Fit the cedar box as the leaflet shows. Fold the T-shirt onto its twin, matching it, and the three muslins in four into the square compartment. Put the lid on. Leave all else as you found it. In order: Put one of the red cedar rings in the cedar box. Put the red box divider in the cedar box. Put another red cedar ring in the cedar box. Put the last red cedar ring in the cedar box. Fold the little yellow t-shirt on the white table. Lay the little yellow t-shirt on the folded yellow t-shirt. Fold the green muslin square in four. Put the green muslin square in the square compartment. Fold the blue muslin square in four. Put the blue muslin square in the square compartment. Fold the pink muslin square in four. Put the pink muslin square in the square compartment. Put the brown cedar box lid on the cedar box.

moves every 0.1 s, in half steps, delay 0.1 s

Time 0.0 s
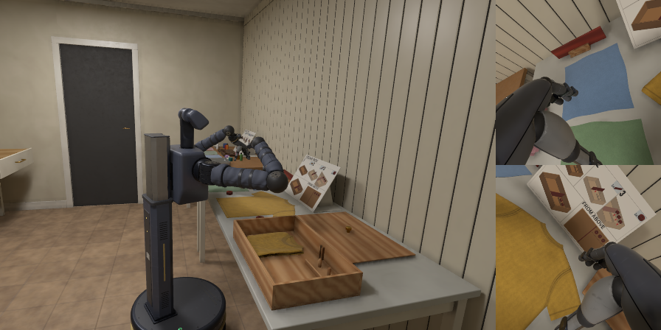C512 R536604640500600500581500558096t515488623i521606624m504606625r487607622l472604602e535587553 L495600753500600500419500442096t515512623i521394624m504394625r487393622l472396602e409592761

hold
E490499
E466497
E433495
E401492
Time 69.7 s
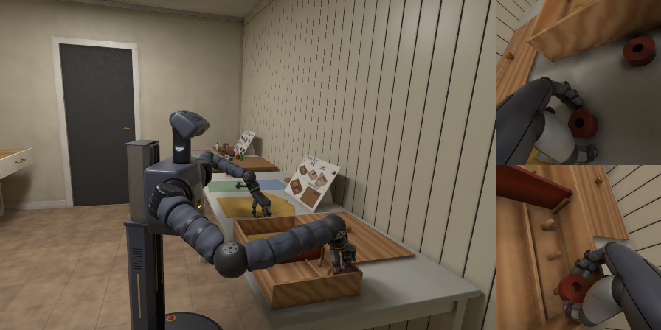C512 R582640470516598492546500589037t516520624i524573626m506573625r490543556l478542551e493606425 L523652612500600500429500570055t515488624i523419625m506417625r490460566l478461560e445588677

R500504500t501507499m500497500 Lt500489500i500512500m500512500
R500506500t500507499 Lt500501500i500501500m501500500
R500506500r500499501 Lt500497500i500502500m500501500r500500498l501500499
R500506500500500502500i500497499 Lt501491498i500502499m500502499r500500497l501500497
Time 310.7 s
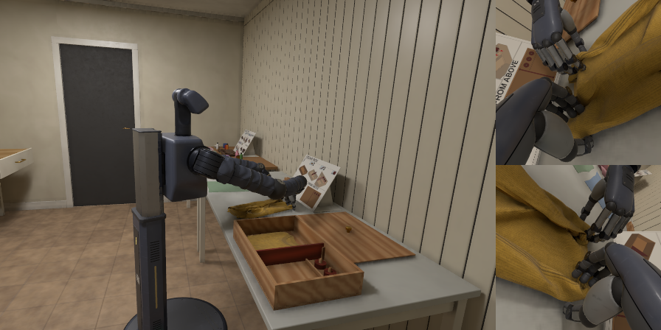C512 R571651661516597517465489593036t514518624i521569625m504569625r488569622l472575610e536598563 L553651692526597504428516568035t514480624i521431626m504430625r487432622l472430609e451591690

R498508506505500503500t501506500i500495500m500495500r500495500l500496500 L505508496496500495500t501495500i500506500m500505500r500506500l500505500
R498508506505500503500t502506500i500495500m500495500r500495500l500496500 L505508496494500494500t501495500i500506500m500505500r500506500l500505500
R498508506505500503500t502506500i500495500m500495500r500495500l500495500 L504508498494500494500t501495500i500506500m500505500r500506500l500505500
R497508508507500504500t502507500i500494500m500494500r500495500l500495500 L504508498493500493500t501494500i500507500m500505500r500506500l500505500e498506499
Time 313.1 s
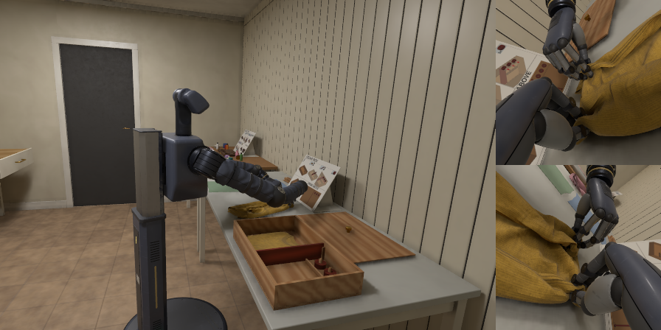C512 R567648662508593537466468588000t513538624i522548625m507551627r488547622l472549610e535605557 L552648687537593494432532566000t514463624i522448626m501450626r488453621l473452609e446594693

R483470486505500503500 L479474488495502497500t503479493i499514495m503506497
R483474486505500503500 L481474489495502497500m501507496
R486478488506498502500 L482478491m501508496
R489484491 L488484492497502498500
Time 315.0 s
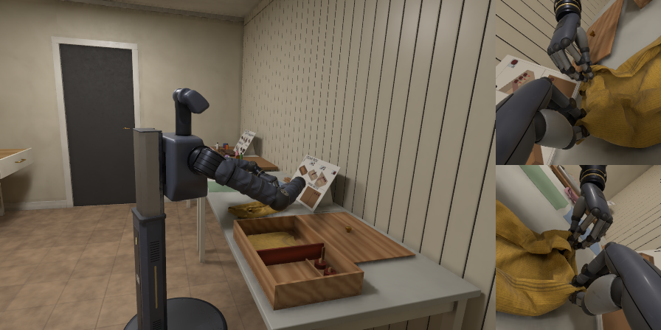C512 R561639658505591542465463586000t511537624i520548625m503550627r488547622l472549610e537604546 L546639683540591489434537565000t515464625i523449626m504449626r488453621l473452609e435592699

R484468487499496504500 L481472489494504501500
R483466489501496506500 L481468489
R483468489501496506500 L481468489496504502500
R484468487499496504500 L479468488496504502500
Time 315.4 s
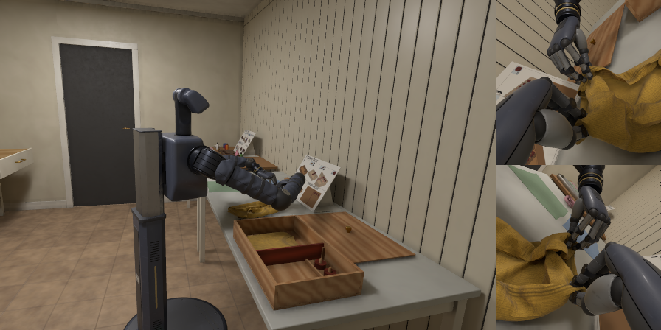C512 R557632655501591542465461585000t511537624i520548625m503550627r488547622l472549610e539602543 L542632681539591485435538566000t515464625i523449626m504449626r488453621l473452609e431590702

R484468487499496504500 L480468487494504501500e482480512
R483470486499496504500 L479472488
R480470487501496503500 L479472488497504501500
R477472484502496504500 L477472484496506502500
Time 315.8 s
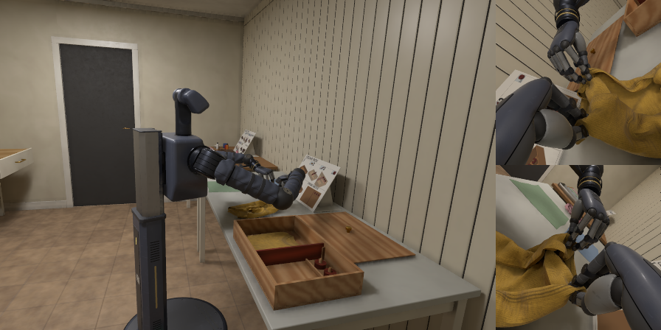C512 R553625652497591542463460584000t511537624i520548625m503550627r488547622l472549610e540600539 L537626678538591482437540566000t515464625i523449626m504449626r488453621l473452609e427586705

R478474483499496504500 L477472484496506502500
R478476483499496504500e507488483 L475474483496504502500
R475476483499496504500e506488480 L474476485496504502500
R475478483499496504500 L474478485496504502500
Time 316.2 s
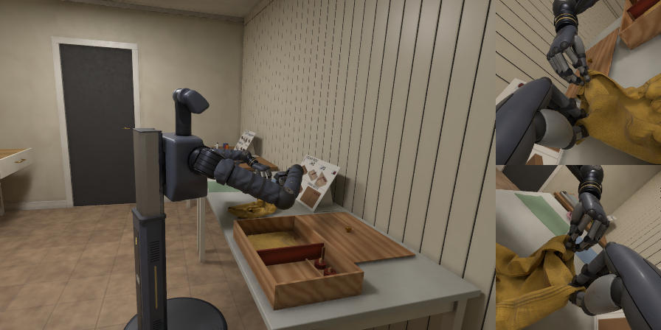C512 R549620649494591542462459583000t511537624i520548625m503550627r488547622l472549610e541599536 L532621675536591478438541567000t515464625i523449626m504449626r488453621l473452609e424584706

R475478483499496504500 L475478483496504502500
R474480481499494504500 L473478482496504502500
R473482480498494503500 L473480482496506502500
R472486481498496503500 L472484481496506502500
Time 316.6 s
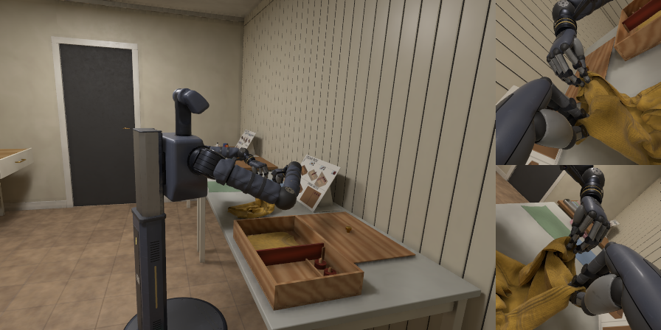C512 R542615644489591541460458582000t511537624i520548625m503550627r488547622l472549610e542597531 L525615670534591474440542568000t515464625i523449626m504449626r488453621l473452609e419582708

R472492481499496504500 L470490480498506503500e479488506
R470500480499494504500 L467498481498504503500
R470506480499494504500 L470504480496504502500
R470512480497496505500 L470512480495506504500
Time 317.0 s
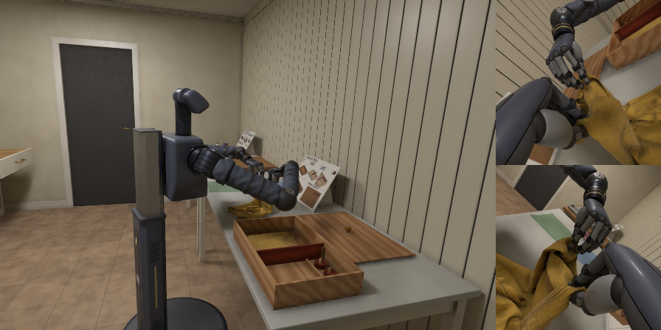C512 R535615640485591540458458580000t511537624i520548625m503550627r488547622l472549610e541598527 L519615666531591471441542569000t515464625i523449626m504449626r488453621l473452609e414581709

R472516481497496505500 L472514481497506505500
R473518482498494503500 L472518481498504503500
R473518482498494503500 L472518481498504503500
R473516482498496503500 L472518481498506503500
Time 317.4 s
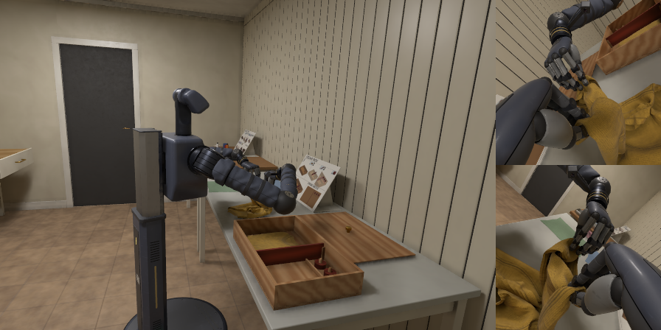C512 R530618636481591538457458580000t511537624i520548625m503550627r488547622l472549610e540600524 L513618662528591469443542570000t515464625i523449626m504449626r488453621l473452609e411582709

R474518481498496503500e496502481 L472518484498506503500
R473520482499496504500 L474518485497504505500
R475520483499496504500 L473520482497504505500
R477522484498496503500 L475522483498504503500e486504500
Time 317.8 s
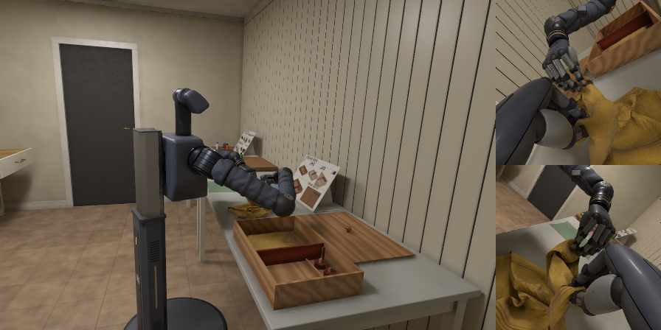C512 R524622632478591536456458579000t511536624i520548625m503550627r488547622l472549610e539601521 L507622658524591466444542572000t515464625i523449626m504449626r488453621l473452609e407584709

R478522486498496503500 L478524486496504502500e490500501
R478524486498496503500 L480524487498504503500e491506499
R480524487498496503500 L480524487498504503500e492512497
R482526488498496503500 L480526487e489510498
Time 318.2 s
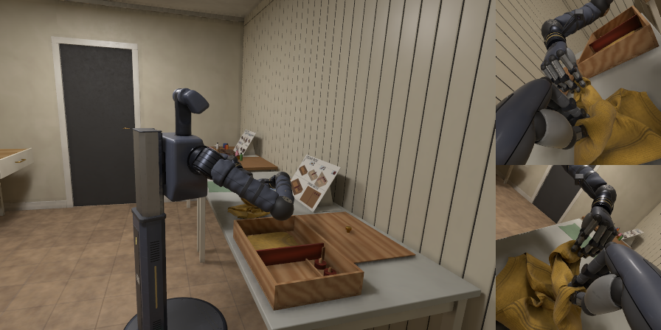C512 R518628629474591534454458578000t511536624i520548625m503550627r488547622l472549610e537604517 L501628655520591463445542573000t515464625i523449626m504449626r488453621l473452609e404586708

R483526489498496503500 L482526488499504502500
R483526489 L483526489498504503500
R483528489499498502500 L483526489498504503500
R484526487498496503500 L482528488
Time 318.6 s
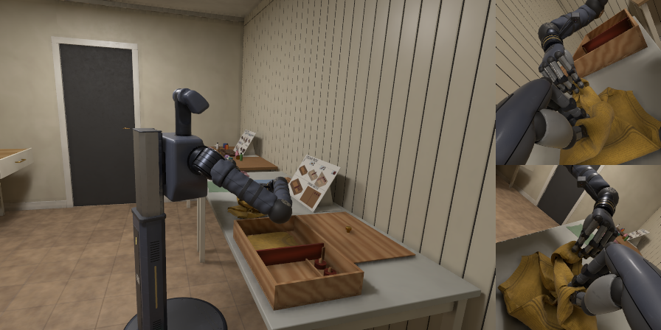C512 R515633626472590532454458578000t511536624i520548625m503550627r488547622l472549610e535606516 L498633652518591461446542573000t515464625i523449626m504449626r488453621l473452609e403587708

R483524486498496503500 L483526489499502502500
R487520491499498502500 L487520491
R490514493499498502500 L490512493499502502500
R495506497 L495506497499502502500
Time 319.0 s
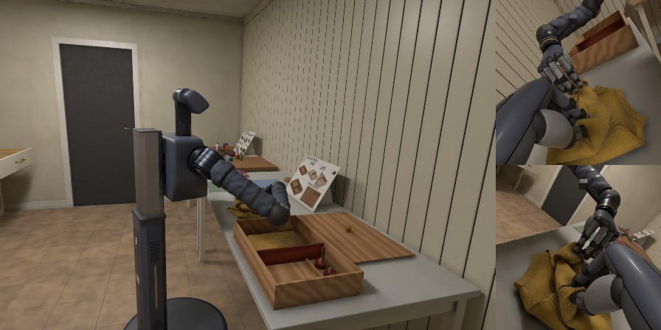C512 R511639624469590530453458577000t511536624i520548625m503550627r488547622l472549610e533608514 L494638650516590460447542574000t515464625i523449626m504449626r488453621l473452609e401590707

hold
L500500500
hold
R500500500
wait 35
R502494501502502497500 L502494501502498497500
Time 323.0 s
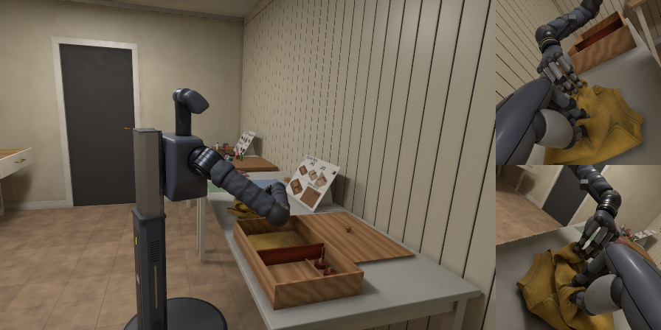C512 R511639624469590530452458577000t511536624i520548625m503550627r488547622l472549610e533608514 L494639650516590460447542574000t515464625i523449626m504449626r488453621l473452609e401590707

R505486503506504492500 L505486503506496492500
R508478506509508487500 L507478504509494487500
R508472506511510483500 L508472506511490483500
R510470507511510481500 L510470507511490483500
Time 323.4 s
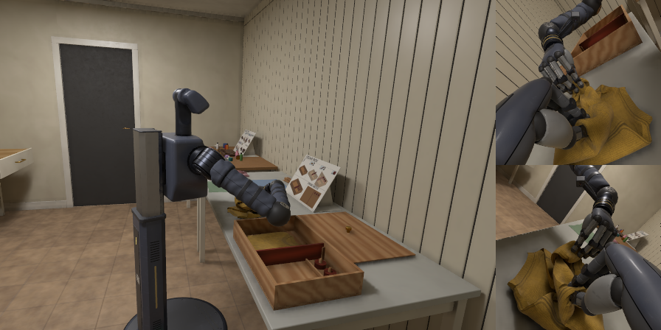C512 R513635625477591536453458577000t511536624i520548625m503550627r488547622l472549610e533607513 L496635651524591465447542574000t515464625i523449626m504449626r488453621l473452609e400589708

R510470507511510481500 L511472505512490482500
R512472508512510482500e506482487 L513472506514490483500e487476506
R513474509512510482500 L512474508514490483500
R513476509513512480500 L513476509513488480500
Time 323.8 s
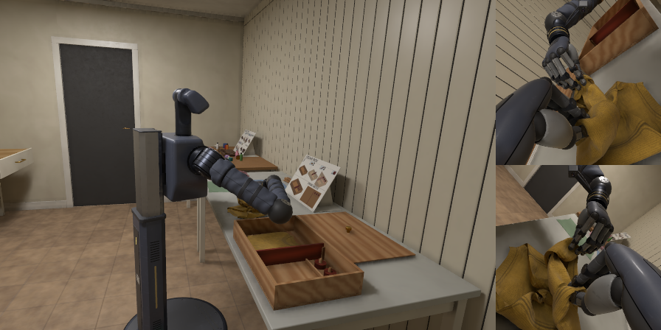C512 R516629627494589545452458577000t511537624i520548625m503550627r488547622l472549610e535603510 L499629653538589477447542574000t515464625i523449626m504449626r488453621l473452609e396584708

R512478511514512478500 L515478510514488478500
R514482512514512476500 L517480511517488478500
R517484511514512476500 L517484511517486478500
R517486511514512478500 L518486509516488477500
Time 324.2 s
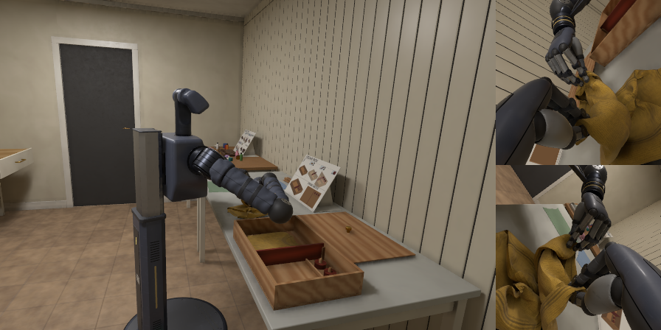C512 R521624630516582554452458577000t511537624i520548625m503550627r488547622l472549610e534603508 L503624656556583494446541574000t515464625i523449626m504449626r488453621l473452609e393580709

R514488512514512478500 L517486507514490478500
R512490511512510482500 L513490506512490482500
R510492507509508487500 L510494507509492487500
R505496503506506492500 L507496504506496492500
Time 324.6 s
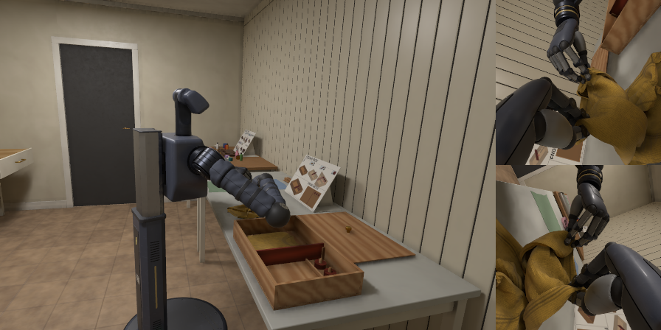C512 R524621632531574560452458577000t511537624i520548625m503550627r488547622l472549610e532607508 L507621658567574505447542574000t515464625i523449626m504449626r488453621l473452609e392583708

L503498502
hold
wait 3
R502500501
R507496504499500502500 L507496504501500503500
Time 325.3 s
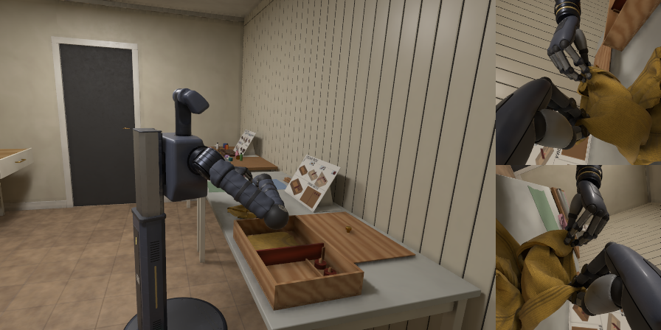C512 R524621633532573560453458577000t511537624i520548625m503550627r488547622l472549610e531608508 L507621658568573506447542574000t515464625i523449626m504449626r488453621l473452609e392584708

R515492510498500503500 L515492510498498503500
R525486517497500505500 L523486516497498505500
R530482520496502507500 L530482520496498507500
R533480522496502507500 L533480522496498507500
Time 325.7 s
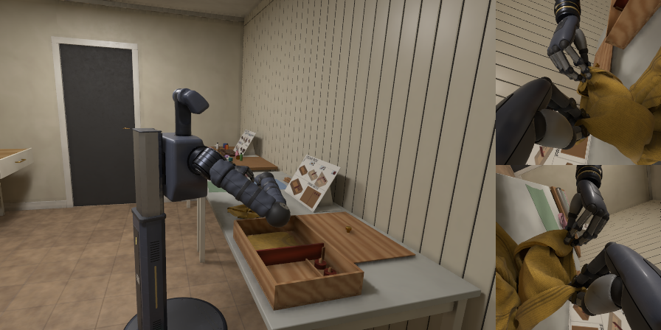C512 R527619635531575559454458578000t511537624i520548625m503550627r488547622l472549610e533606511 L510619660566575506446542573000t515464625i523449626m504449626r488453621l473452609e395582709

R533482522496502507500 L533482522496498507500
R533484522496502507500 L535484523496498507500
R533488522497502508500 L535490523496500507500
R535496523497502508500 L535496523494500506500
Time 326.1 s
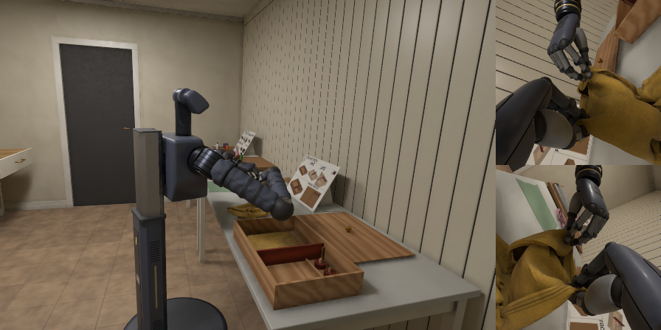C512 R536615640527579555458458580000t511537624i520548625m503550627r488547622l472549610e538602518 L519615666561579504442542570000t515464625i523449626m504449626r488453621l473452609e404578710

R536504522496500507500 L535502523494498506500
R533512522496500507500 L533510522496500507500
R532516521496500507500 L532516521496500507500
R532520521496500507500 L530522520496500507500
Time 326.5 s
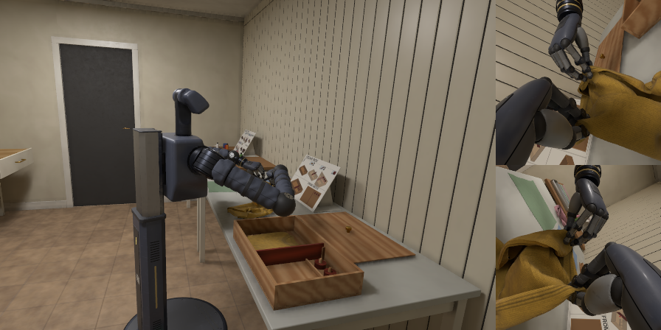C512 R543617645522582553460458582000t511537624i520548625m503550627r488547622l472549610e539601524 L526617671557582500440542568000t515464625i523449626m504449626r488453621l473452609e410581709

R530522520496500507500 L529524522496500507500
R528526519496498507500 L529524522496500507500
R529524517496498507500 L528524519496500507500
R528524519496500507500 L528524519497502505500
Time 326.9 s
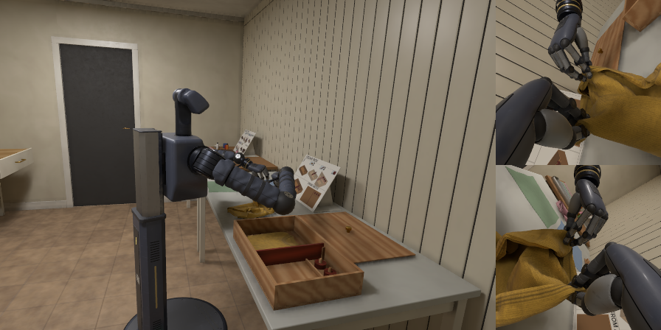C512 R550622650517585550462459583000t511536624i520548625m503550627r488547622l472549610e540602530 L533622675553585497438541567000t515464625i523449626m504449626r488453621l473452609e417585707

R528524519497500505500 L528524519497502505500
R528524519497500505500 L527526518497500505500
R527524518497500505500 L527524518497498505500e531508489
R525524517498500503500 L525526517497498505500
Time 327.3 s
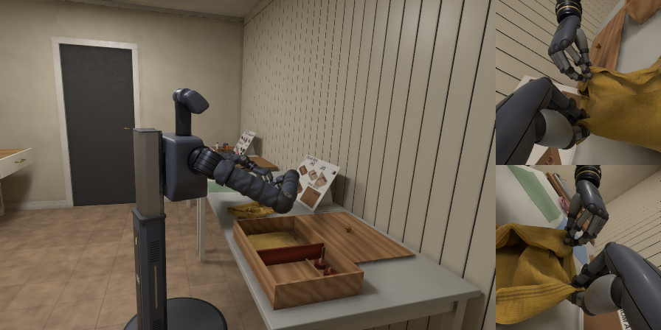C512 R556628654513587548463460584000t511536624i520548625m503550627r488547622l472549610e539603537 L539628679549587494437540566000t515464625i523449626m504449626r488453621l473452609e424589705

R524526514498502503500 L523526516499500504500
R523526516496502502500 L523526516499500504500
R523526516496500502500 L523524516498500503500
R523526516498500503500 L523526516498500503500
